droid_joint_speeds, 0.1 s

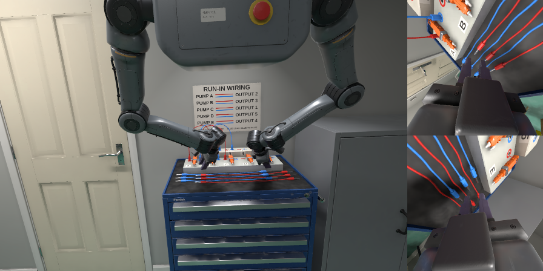R joints 35 37 -101 95 29 -83 -7, 407 -226 79, 53 -42 -74, 75 -17 64, 21. L joints 26 18 -88 85 44 -84 -24, 418 94 80, 48 33 -81, -75 -33 -58, 21. Torso joints 781. Base. Camera -547 59 463, 97 2 -23, 1 -100 -5

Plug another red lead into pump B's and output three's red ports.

[-0.88, -0.01, 1.52, -0.12, -0.85, -0.31, -1.03, 0.78, -0.28, -0.22, 0.66, -0.17, -0.80, -0.47, -0.80, 0.78, 0.000, 0.000, 0.000, 0.00]
